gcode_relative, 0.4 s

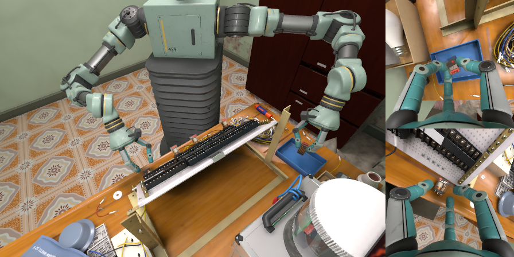R 542 -75 58, 42 46 -79, 74 -67 0, 34, tips 0 -44 147, 14 8 147, -13 8 147. L 398 488 80, 41 -22 -89, -51 -86 -2, 12, tips 0 22 145, 4 -9 142, -6 -9 142. Camera 846 217 631, -65 -18 -74, -19 98 -7

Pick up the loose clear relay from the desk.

T1 G91 G1 X4.5 Y6.1 Z-21.3 A0.0 B0.0 C0.0 S34.4
T2 G91 G1 X0.2 Y0.2 Z-24.7 A0.0 B0.0 C0.0 S31.5
